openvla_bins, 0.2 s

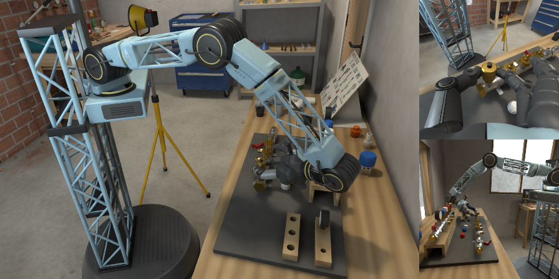R 180 90 1016, -58 1 81, 75 -37 54, 25, tips 0 -25 175, 30 95 176, 0 23 178, -30 96 176. Base. Camera 733, -7 -86 -51

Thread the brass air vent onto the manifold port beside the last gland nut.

127 128 128 129 146 138 18 128 128 128 128 128 128 128 128 128 128 128 128 128 128 128
